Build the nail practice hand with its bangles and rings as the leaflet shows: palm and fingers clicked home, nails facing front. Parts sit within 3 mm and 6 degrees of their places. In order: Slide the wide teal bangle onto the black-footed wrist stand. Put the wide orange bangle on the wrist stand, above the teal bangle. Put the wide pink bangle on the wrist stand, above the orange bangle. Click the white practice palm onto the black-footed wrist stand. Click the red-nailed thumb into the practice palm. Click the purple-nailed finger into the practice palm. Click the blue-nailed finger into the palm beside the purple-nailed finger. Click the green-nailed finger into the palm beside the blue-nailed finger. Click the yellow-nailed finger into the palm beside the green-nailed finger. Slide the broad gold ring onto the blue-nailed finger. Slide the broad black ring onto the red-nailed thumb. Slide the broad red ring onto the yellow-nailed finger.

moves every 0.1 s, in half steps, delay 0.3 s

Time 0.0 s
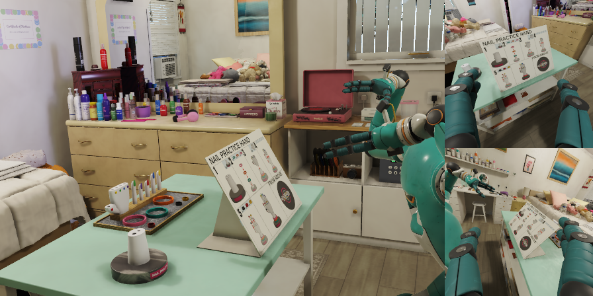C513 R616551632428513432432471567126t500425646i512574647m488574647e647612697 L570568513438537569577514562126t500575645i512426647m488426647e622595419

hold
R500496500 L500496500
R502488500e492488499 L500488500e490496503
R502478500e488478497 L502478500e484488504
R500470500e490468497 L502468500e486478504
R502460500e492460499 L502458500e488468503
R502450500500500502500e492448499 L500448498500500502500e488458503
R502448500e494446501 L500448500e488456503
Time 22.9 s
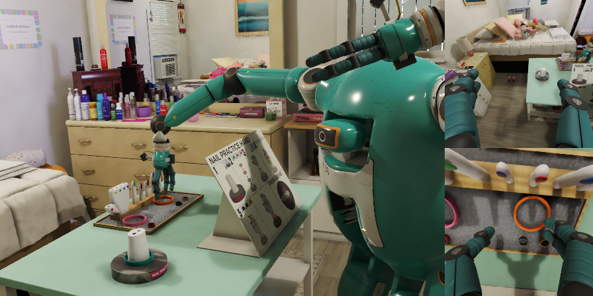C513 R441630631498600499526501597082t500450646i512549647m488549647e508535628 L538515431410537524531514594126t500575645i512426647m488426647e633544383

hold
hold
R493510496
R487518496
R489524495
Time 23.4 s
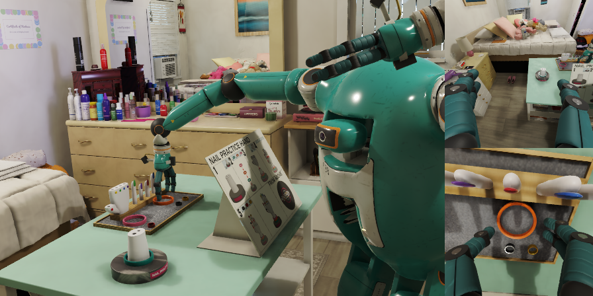C513 R441633637500600500525500597082t500450646i512549647m488549647e506538627 L538515431410537524530514594126t500575645i512426647m488426647e633544383

R496524498
R498516499
hold
hold
hold
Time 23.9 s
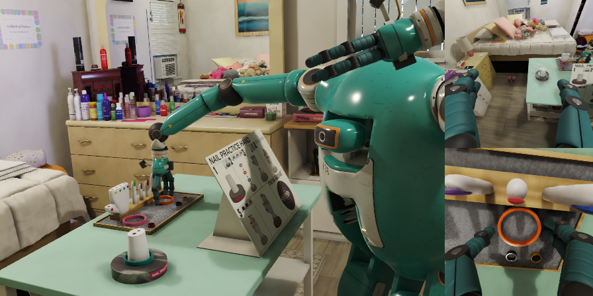C513 R439638636500600500525500597082t500450646i512549647m488549647e504542624 L538515431410537524531514594126t500575645i512426647m488426647e633544383

hold
Rt500505500i500496500m500496500
Rt500506500m500495500
Ri500495500
Rt500502500i500495500m500495500
Ri500495500m500495500
Rt500501500i500495500m500495500
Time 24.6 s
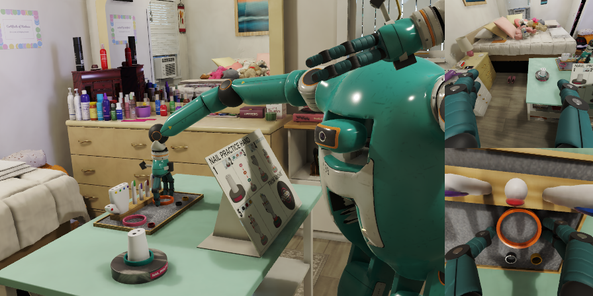C513 R439638636500600500526500597075t500454646i512547647m488547646e504543624 L538515431410537524531514594126t500575645i512426647m488426647e633544383

Rt500497500i500495500m500495500
Rt500501500i500499500m500499500
Rt500505500i500498500m500497500
Rt500510499i500496500m500496500
R500498500t500510499i500494500m500494500
R501484498t500510499i500493500m500492500
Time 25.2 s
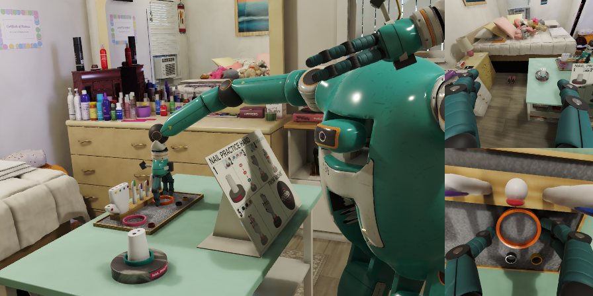C513 R439638636500600500526500597072t500454646i512542647m488543646e504543624 L538515431410537524531514594126t500575645i512426647m488426647e633544383

R502468492i500492499
R502456468499506502500
R501456438498510504500m500491499
R501462416497512505500
R502470405496514507500
R502476401495514506500
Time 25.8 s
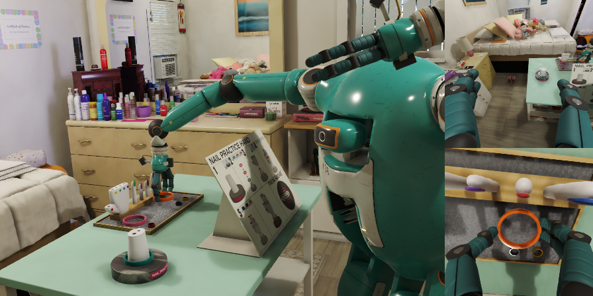C513 R439632633499600500527500596069t500456645i512541647m488543647e505538626 L538515431410537524531514594126t500575645i512426647m488426647e633544383

R501476398495514506500
R502476396496516507500
R503476399496516507500
R503476399495514506500e485486481
R501476398495514506500e479486474
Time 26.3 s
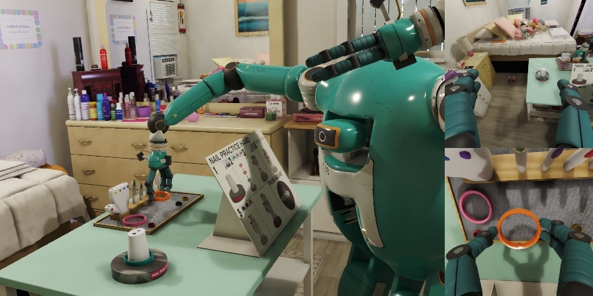C513 R439624607493600497538505592069t500456645i512541646m488542646e507529627 L538515431410537524531514594126t500575645i512426647m488426647e633544383

R501476398496516507500
R502478396497516505500
R501480398496514503500
R499480397497514501500
R502482396498516499500
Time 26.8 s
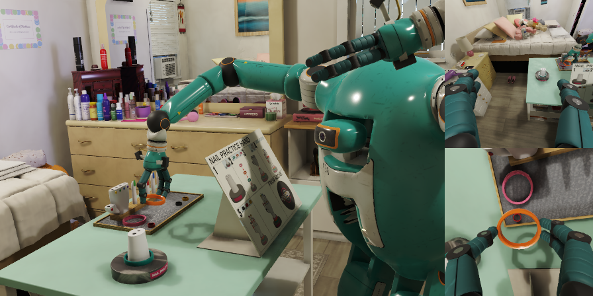C513 R439617580485599496550511586069t500456645i512541646m488542646e503525622 L538515431410537524530514594126t500575645i512426647m488426647e633544383

R501484394499516497500
R500486395500514496500
R500488395501514494500
R500490395500514491500e466506410
R498492394500514487500e471508401
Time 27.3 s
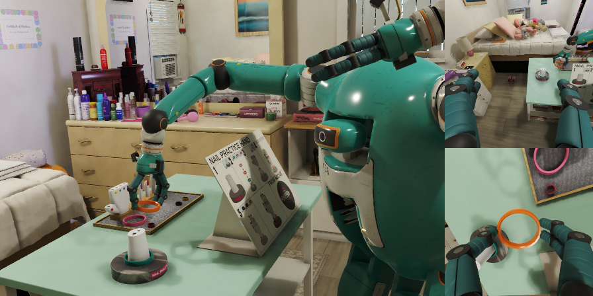C513 R439612552484599496562513578069t500456645i512541646m488542646e494527608 L538515431410537524530514594126t500575645i512426647m488426647e633544383

R498496399501514485500
R500498409503514486500
R500500431501510489500
R500498455499506493500
R500500478
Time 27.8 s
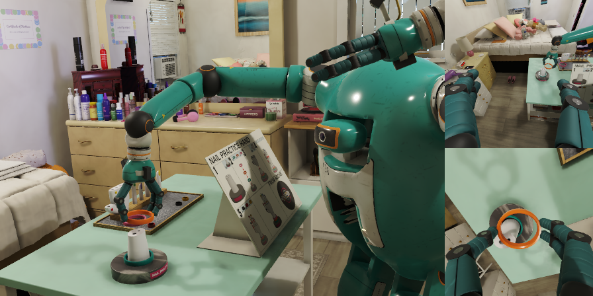C513 R439610524494600499573505569069t500456645i512541646m488542646e485530584 L538515431410537524530514594126t500575645i512426647m488426647e633544383

hold
hold
hold
R498516504
R496536507
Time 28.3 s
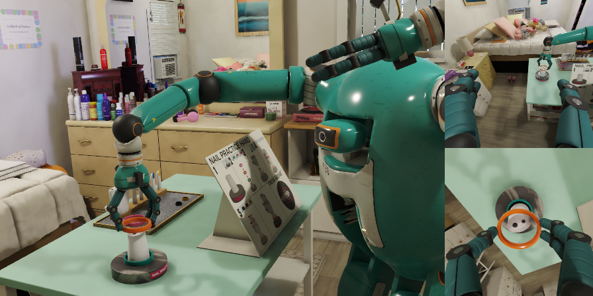C513 R439610513500600500576500565069t500456645i512541646m488542646e484532571 L538515431410537524530514594126t500575645i512426647m488426647e633544383

R497558505
R496570503
R498566499
R500550500
R500534500500500500500
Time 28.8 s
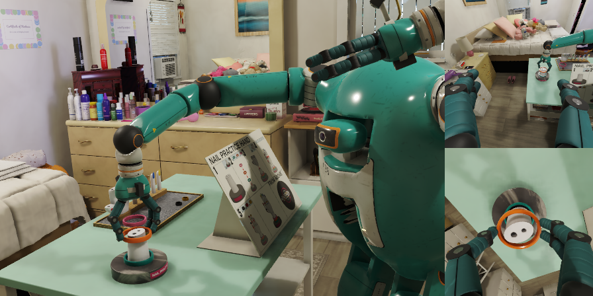C513 R439619514500600500576500565069t500456645i512541646m488542646e484536571 L538515431410537524531514594126t500575645i512426647m488426647e633544383

R500524500
R500514500
hold
hold
Rt500507500i500496500m500494500
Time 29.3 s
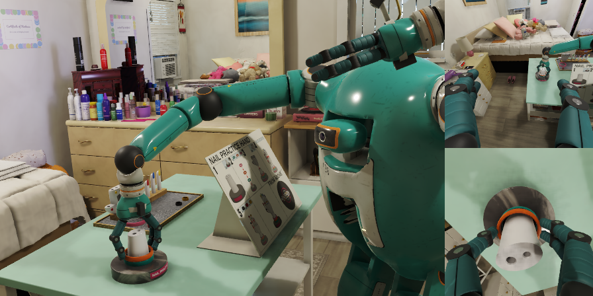C513 R439630514500600500576500565069t500456645i512541646m488542646e484544568 L538515431410537524530514594126t500575645i512426647m488426647e633544383

R500500500t500503500i500499500m500498500
R500498500t500499500i500501500m500501500
R500494500t500498500i500502500m500502500
R500480500t500497500i500503500m500503500 L500500500
R499460502t500496500i500505500m500504500
R498434504500504500500t500496500i500506500m500505500
R496420507500508500500
R487440522498518504500m500502500
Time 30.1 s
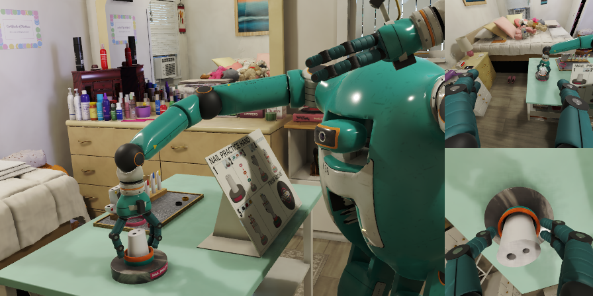C513 R439627514500600500576500565074t500453646i512543646m488545646e484543569 L538515431410537524531514594126t500575645i512426647m488426647e633544383

R478472536496530505500
R473494542496536505500
R473500542496536505500
R473504542497536505500
R473506542497536505500
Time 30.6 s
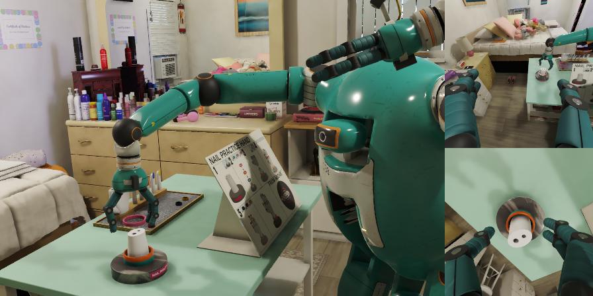C513 R435614520497600498586504551082t500450646i512548646m488549646e484534575 L538515431410537524531514594126t500575645i512426647m488426647e633544383

R475508541496536505500
R479508543496536503500
R481508544496536503500
R482510545496536503500
R487510545497536501500
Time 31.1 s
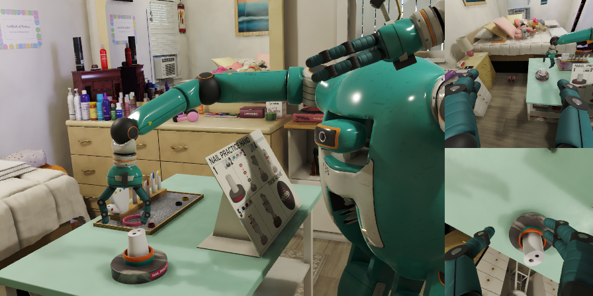C513 R428615531492600497598509519082t500450646i512548646m488549646e485534583 L538515431410537524531514594126t500575645i512426647m488426647e633544383

R489510546498536499500e503496517
R489512546498536499500
R490512547498536499500
R492514547498536499500
R495514547499536497500
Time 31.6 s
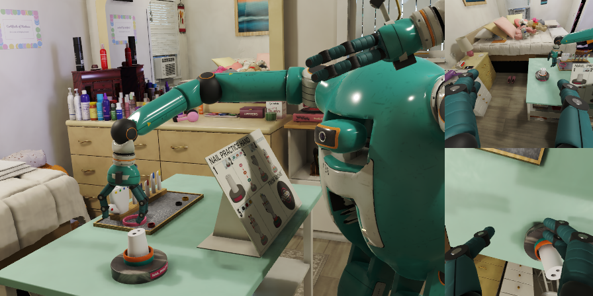C513 R424618543490599498598510485082t500450646i512548646m488549646e486535589 L538515431410537524531514594126t500575645i512426647m488426647e633544383

R497516547499536497500
R497516547499536497500
R497516547497536496500
R499516548497536496500
R499516548499536497500
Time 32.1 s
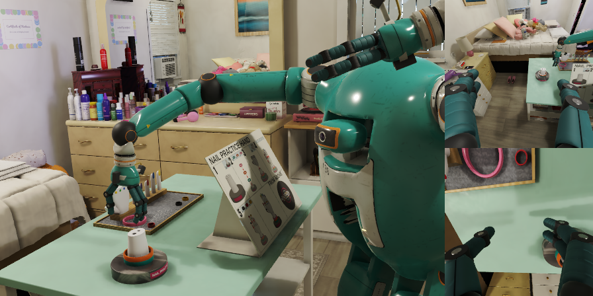C513 R423621556491600500588508453082t500450646i512548646m488549646e487536594 L538515431410537524531514594126t500575645i512426647m488426647e633544383

R499516547500536496500
R501516547498534495500
R499516547497536496500
R499518548497536496500
R499516548499536497500
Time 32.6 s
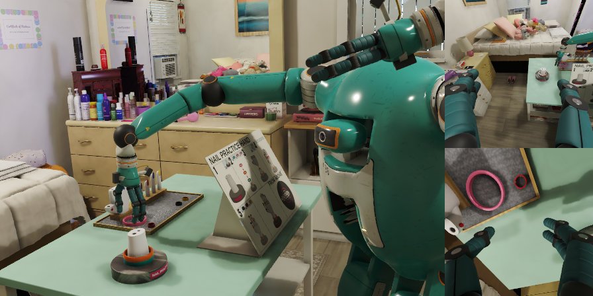C513 R422626569495600501568504426082t500450646i512548646m488549646e488538598 L538515431410537524531514594126t500575645i512426647m488426647e633544383

R500516549499536497500
R499516547499536497500
R500516545497534496500
R500514540497530496500
R499510533498524499500
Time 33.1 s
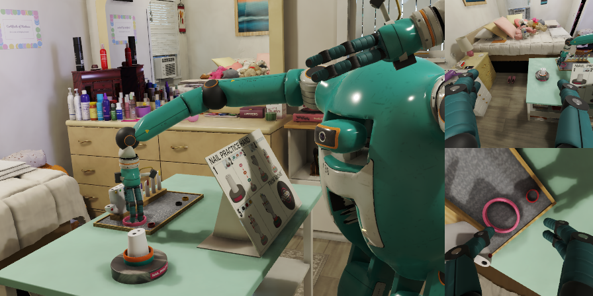C513 R423630582498600501540502408082t500450646i512548646m488549646e490541601 L538515431410537524531514594126t500575645i512426647m488426647e633544383

R499508520500516500500
R499504511500508500500
hold
hold
hold
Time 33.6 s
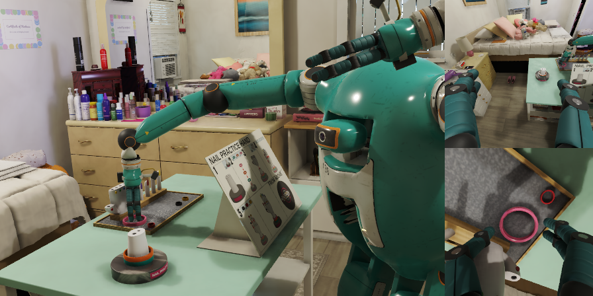C513 R423633591500600500518500402082t500450646i512548646m488549646e491544602 L538515431410537524531514594126t500575645i512426647m488426647e633544383

hold
hold
R499498497
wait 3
R497510501t500502500i500499500m500498500
R493520501
R495526502
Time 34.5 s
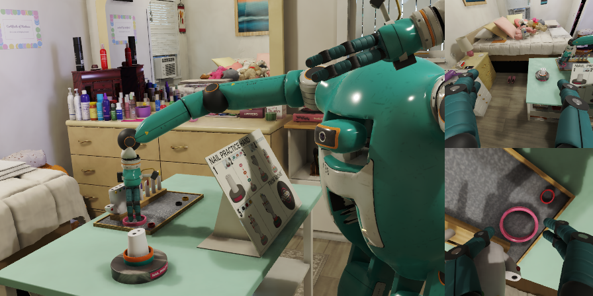C513 R423633590500600500518500402082t500450646i512548646m488549646e491544602 L538515431410537524531514594126t500575645i512426647m488426647e633544383

R497524501
R499514502
hold
R502500501
hold
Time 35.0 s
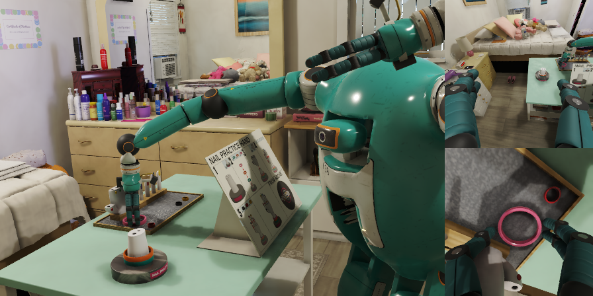C513 R422638591500600500518500402079t500452646i512548646m488547646e490548599 L538515431410537524531514594126t500575645i512426647m488426647e633544383

hold
Rt500503500i500496500m500495500
Ri500495500
Rt500503500i500495500m500495500
Rt500503500i500495500m500495500
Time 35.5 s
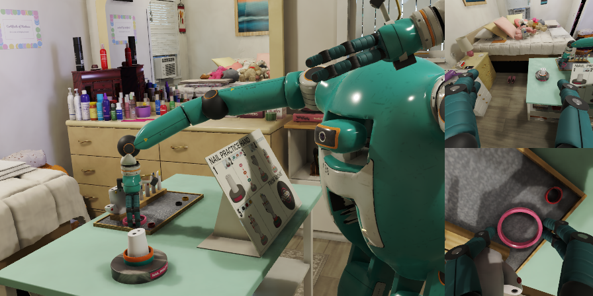C513 R422638591500600500518500402079t500452646i512548646m488547646e490549599 L538515431410537524531514594126t500575645i512426647m488426647e633544383

Rt500498500i500495500m500499500
Ri500495500
Rt500503500i500499500m500498500
Rt500509500i500498500m500495500
Rt500513500i500496500m500493500
Rt500510500i500494500
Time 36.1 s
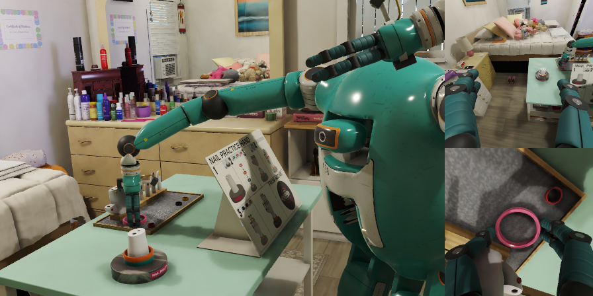C513 R422638591500600500518500402073t500452646i512541647m488542646e490549599 L538515431410537524531514594126t500575645i512426647m488426647e633544383

R500498500t500510499i500492499m500492499
R499482497t500509499m500491499
R502464492502498501500
R509446469502492505500
R517440444499486511500
R521440421499482515500
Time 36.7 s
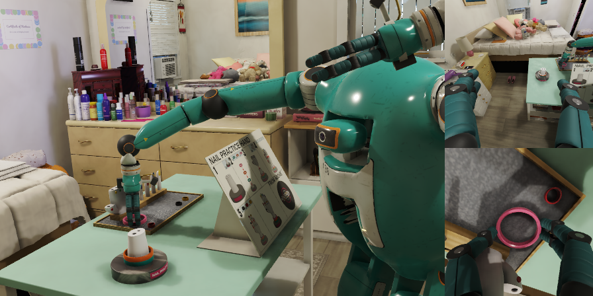C513 R422637590500600500518500402069t500455646i512541646m488542646e490548600 L538515431410537524531514594126t500575645i512426647m488426647e633544383

R524448411499478515500
R525450403500476513500e504454502
R525454403501478512500e498460490
R524460401500478509500
R525468399500476504500
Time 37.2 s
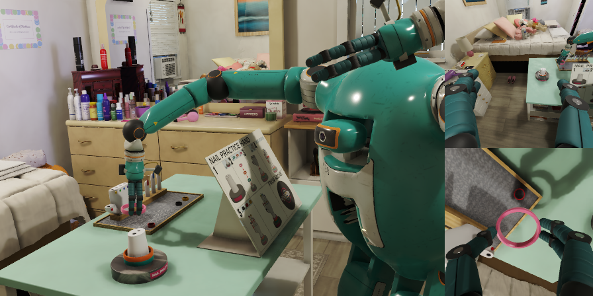C513 R425622574489599499531503405069t500455646i512541646m488541646e493533607 L538515431410537524531514594126t500575645i512426647m488426647e633544383

R523472395501476498500
R523480395503476495500
R523488393505476489500
R522492393504478487500
R522496397503478484500
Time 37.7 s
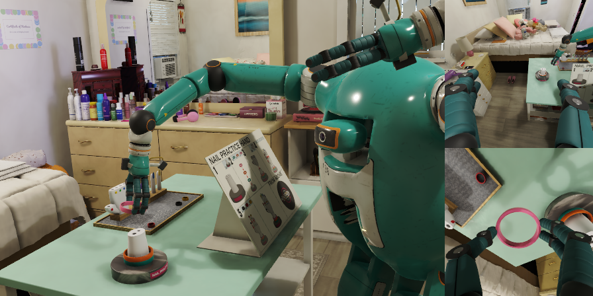C513 R432612547484599497550506414069t500455646i512541646m488541646e490527600 L538515431410537524530514594126t500575645i512426647m488426647e633544383

R521498403505480485500
R516500427503484488500
R510500452502490492500
R504500478
R502500492501498498500
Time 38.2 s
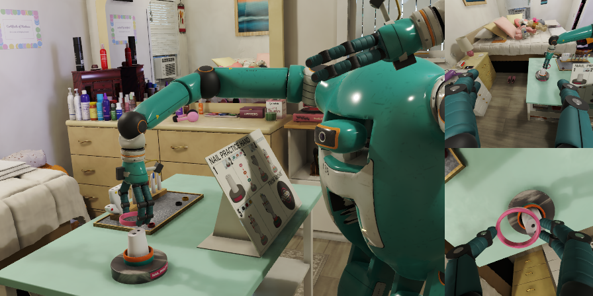C513 R438610520496600499567502426069t500455646i512541646m488541646e484530578 L538515431410537524530514594126t500575645i512426647m488426647e633544383

hold
hold
R502514501
R504532502
R502552501
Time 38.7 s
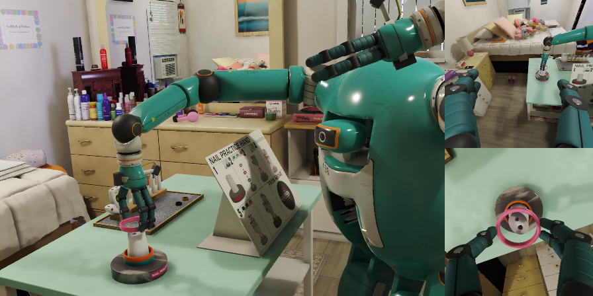C513 R439610513500600500571500430069t500455646i512541646m488541646e484531571 L538515431410537524530514594126t500575645i512426647m488426647e633544383

R500560500
R500554500
R500542500
R499528502
R499522502
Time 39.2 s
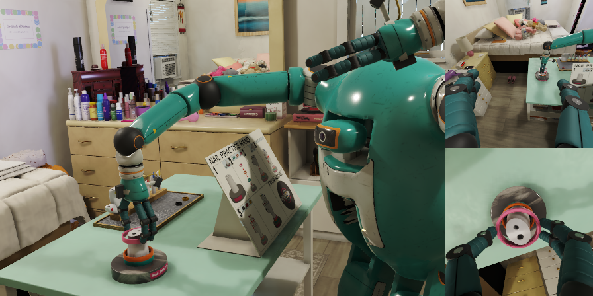C513 R440620513501600500571500430069t500455646i512541646m488541646e484537570 L538515431410537524531514594126t500575645i512426647m488426647e633544383

R500512500
hold
R500500500
hold
Rt500507500i500495500m500494500
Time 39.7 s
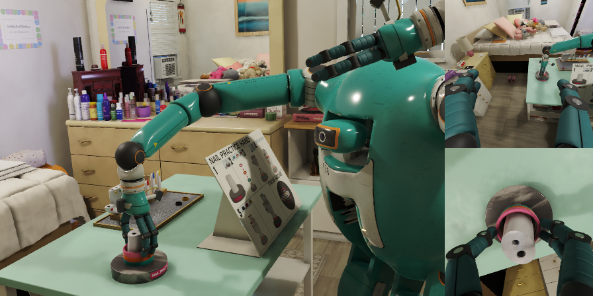C513 R440627514500600500571500430069t500455646i512541646m488541646e484541568 L538515431410537524530514594126t500575645i512426647m488426647e633544383

Rt500502500i500498500m500498500
R500498500t500499500i500501500m500501500
Rt500498500i500502500m500502500
R500494500t500497500i500504500m500504500
R500478500t500496500i500505500m500504500
R500460500t500496500i500506500m500506500e499468506
R499434506501500503500t500498500
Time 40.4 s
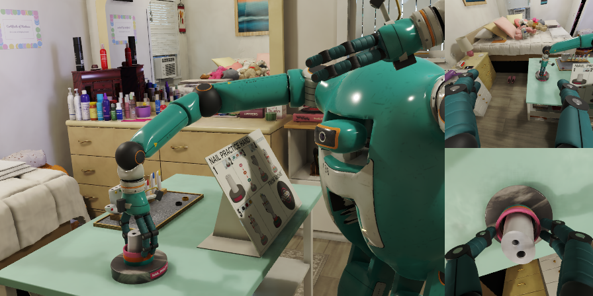C513 R440627514500600500571500430073t500453646i512543646m488543646e484541568 L538515431410537524531514594126t500575645i512426647m488426647e633544383

R496418518500498504500m500503500
R486426547502496510500
R478448576505492513500
R471468595505490518500
R468480600504490520500
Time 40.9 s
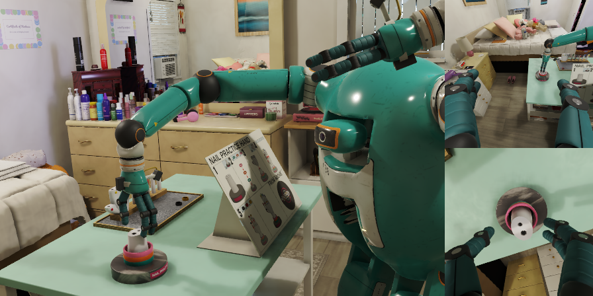C513 R439612516497600500572502430082t500450646i512549646m488549646e484532573 L538515431410537524531514594126t500575645i512426647m488426647e633544383

R468488602505490518500
R468490602505490516500
R466492601506490514500
R466494601507490512500
R466498601506490510500
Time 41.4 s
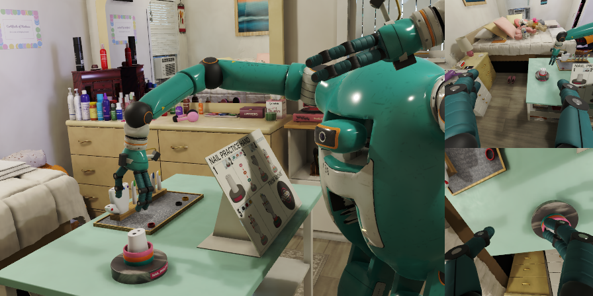C513 R430604542481598503576517438082t500450646i512549646m488549646e488524593 L538515431410537524531514594126t500575645i512426647m488426647e633544383

R467502604506490505500e522496542
R465504603505488503500e517498533
R464506600507488499500
R466512601506490496500
R464508600506490496500
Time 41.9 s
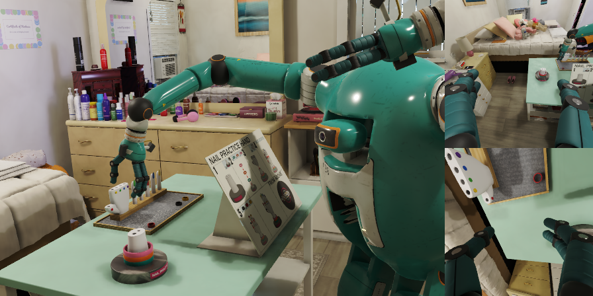C513 R420603572472596506581527448082t500450646i512549646m488549646e495522610 L538515431410537524531514594126t500575645i512426647m488426647e633544383

R466510597507490495500
R470512588507490495500
R476508566506492496500
R483504543504496497500
R492502521
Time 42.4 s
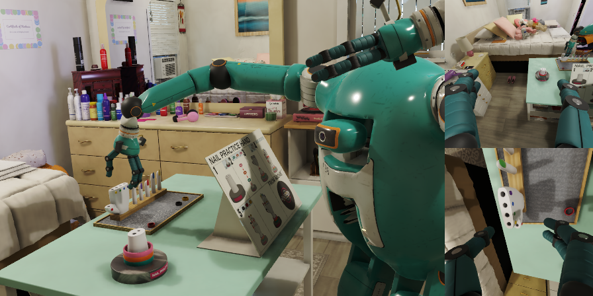C513 R412606597475596509586526456082t500450646i512549646m488549646e496526612 L538515431410537524531514594126t500575645i512426647m488426647e633544383

hold
hold
R496512498502498501500t500505500i500495500m500495500
R491526496502496501500t500513500i500488500m500488500
R492542494500496500500i500488500m500488500
R494548495i500488500m500488500
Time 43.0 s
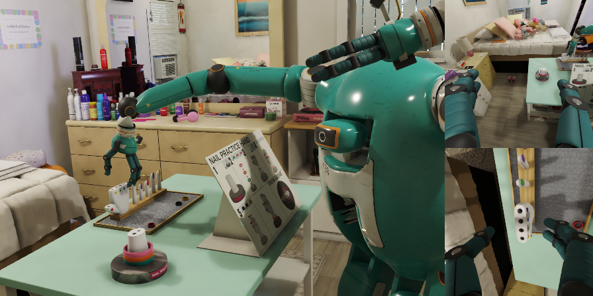C513 R409607605477597510588525459082t500450646i512549646m488549646e494530610 L538515431410537524531514594126t500575645i512426647m488426647e633544383

R496552498t500508500i500489500m500489500
R498550499t500502500i500499500m500499500
R500542500t500506499i500497500m500497500
R500530500t500505500i500497500m500497500
R500516500t500504500
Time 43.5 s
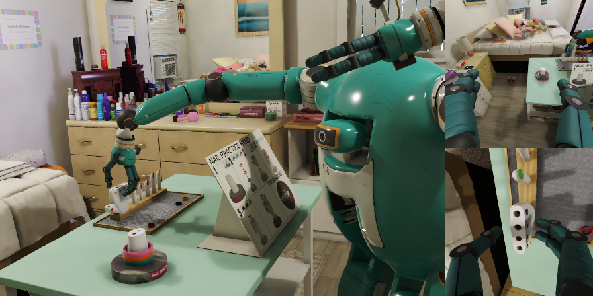C513 R408618604476597510589526461054t500463646i512534647m488534647e492537606 L538515431410537524530514594126t500575645i512426647m488426647e633544383

R500506500t500502500
Rt500503500i500498500m500498500
Rt500501500i500499500m500499500
Rt500504500i500496500m500496500
Rt500505500i500495500m500495500
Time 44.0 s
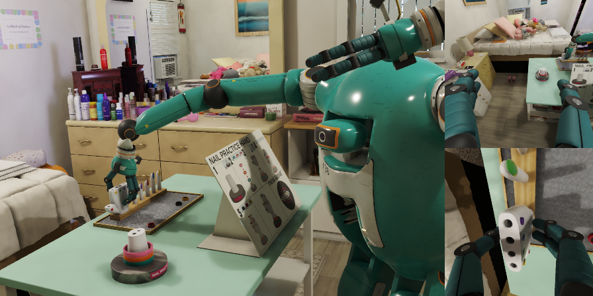C513 R408625604476597510589526461044t500469646i512530647m488530647e491541605 L538515431410537524530514594126t500575645i512426647m488426647e633544383

Rt500505500i500495500m500495500
Rt500505500i500495500m500495500
Rt500505500i500495500m500495500
Rt500505500i500495500m500499500
Rt500505499i500496499m500496499
Rt500516494i500487496m500487496
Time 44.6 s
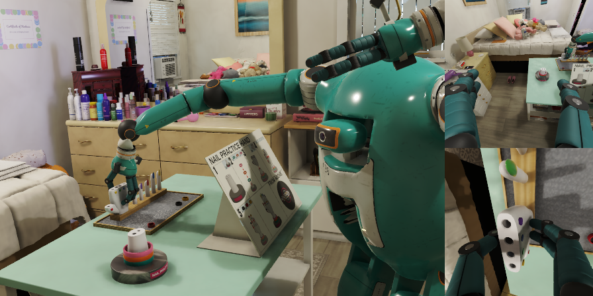C513 R408625604476597510589526461032t500476645i512525647m488525647e491541605 L538515431410537524531514594126t500575645i512426647m488426647e633544383

Rt500525488i500479492m500478492
Rt500528486i500476491m500476491
R500496500t500528486i500475490m500475490
R498480499m500475491
R501462494
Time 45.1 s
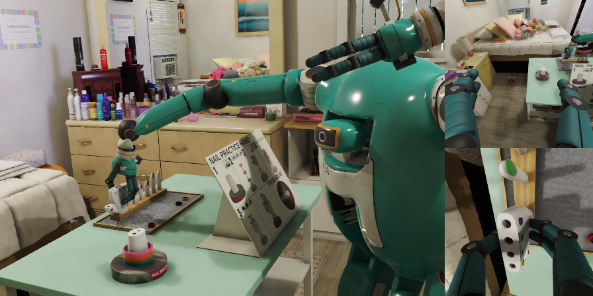C513 R408625604477597510589525461027t500479645i512523647m488523647e491541605 L538515431410537524531514594126t500575645i512426647m488426647e633544383

R508450470
R518448440
R525456417
R530466403498502499500e497460492
R530472399
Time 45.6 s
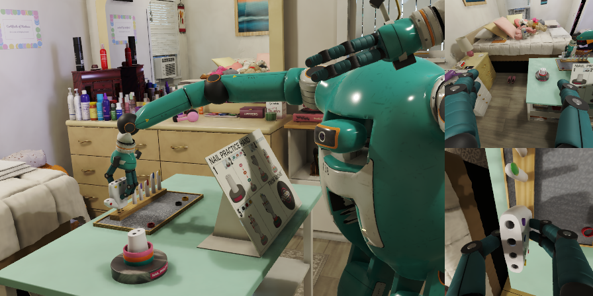C513 R409617599476597510589526461025t500480644i512523647m488523647e493534607 L538515431410537524531514594126t500575645i512426647m488426647e633544383

R529470396499502497500
R530472399
R530472399498502499500
R531474397498502499500
R531474397
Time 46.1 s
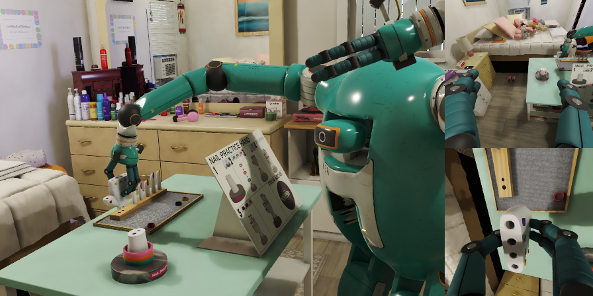C513 R416609576477597510588525460025t500481644i512523647m488523647e492526604 L538515431410537524531514594126t500575645i512426647m488426647e633544383

R529476396499502497500
R529478396t500526488m500475490e484486441
R531484397499502497500e487488436
R531484397
R529486401497502496500
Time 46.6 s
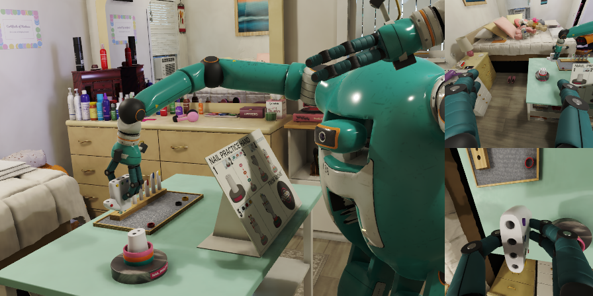C513 R423602548478597509588524458025t500481644i512523647m488523647e488523594 L538515431410537524530514594126t500575645i512426647m488426647e633544383

R527494409
R519494429
R512496453
R507498477
hold
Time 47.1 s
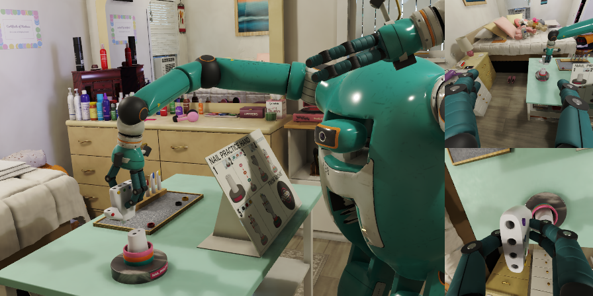C513 R431599522480598509588522457025t500481644i512523647m488523647e485522576 L538515431410537524530514594126t500575645i512426647m488426647e633544383

hold
R499500502501500498500
hold
hold
R518500495497500501500
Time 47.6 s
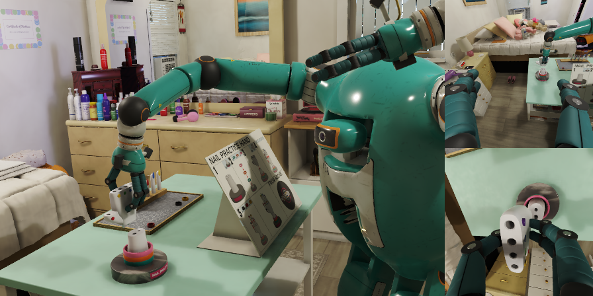C513 R433598515480598509588522457025t500481644i512523647m488523647e485522571 L538515431410537524531514594126t500575645i512426647m488426647e633544383

R532504494496498500500
R532510494496498500500
R522514495496498500500
R513512497
R504508500
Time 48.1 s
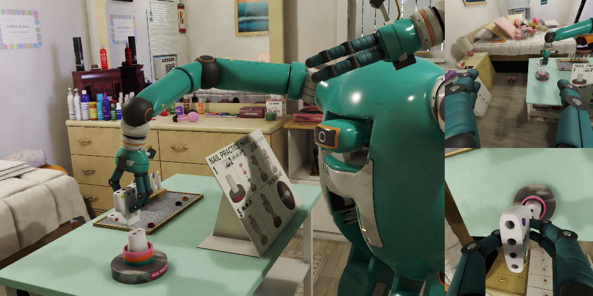C513 R436599514481598507588520457025t500481644i512523647m488523647e485522573 L538515431410537524531514594126t500575645i512426647m488426647e633544383

R500508500
R500508500
hold
R500500500
hold
